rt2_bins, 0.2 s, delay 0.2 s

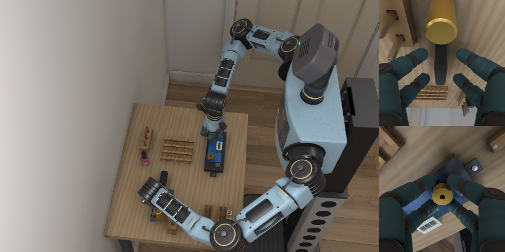R 331 -149 54, 0 0 -100, -65 -76 0, 12, tips 19 -15 131, 19 14 131, -19 14 131, -19 -15 131. L 517 149 74, -1 -35 -94, 100 -2 -1, 32, tips 19 24 131, 19 -24 131, -19 -24 131, -19 24 131. Base. Camera 357 877 1606, 4 -56 -82, -100 -7 0

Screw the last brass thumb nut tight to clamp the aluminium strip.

0 129 128 127 128 128 128 255 128 129 128 128 127 128 128 128 128 128 129 128 128 128 128 128 128 128 180 128 128 128 128 128 128 128 128 128 128 128 128 128 128 128
